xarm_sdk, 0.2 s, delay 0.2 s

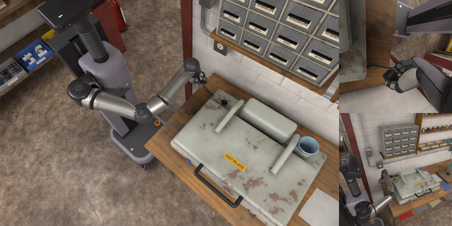R 366 318 145, 37 66 -65, -67 -30 -68, 24, tips 14 21 104, 18 59 105, 3 58 105, -11 56 102. Camera 738 -230 1049, -37 29 -88, 74 67 -9
arm.set_servo_cartesian([365.7, 318.4, 145.0, -133.5, 19.5, -46.7])
arm.set_gripper_position(258)
arm.move_thumb(14.2, 21.2, 104.0)
arm.move_index(17.8, 58.9, 104.9)
arm.move_middle(3.3, 57.8, 105.4)
arm.move_ring(-10.8, 55.6, 102.2)

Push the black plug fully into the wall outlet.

arm.set_servo_cartesian([363.6, 329.4, 176.3, -116.8, 5.6, -13.0])
arm.set_gripper_position(105)
arm.move_thumb(13.2, 49.2, 93.0)
arm.move_index(17.2, 42.3, 99.8)
arm.move_middle(4.1, 48.5, 102.0)
arm.move_ring(-10.3, 50.7, 100.6)
